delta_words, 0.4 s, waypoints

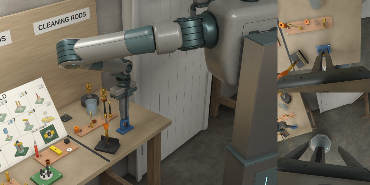R 299 575 1614, 0 100 0, 92 0 40, 128. L -84 948 1488, 0 100 0, 67 0 74, 13. Base. Camera 1032, -1 48 87, 100 2 0

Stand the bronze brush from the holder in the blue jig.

R right 0 L down 1 tipaway 0 open 13 B500500500
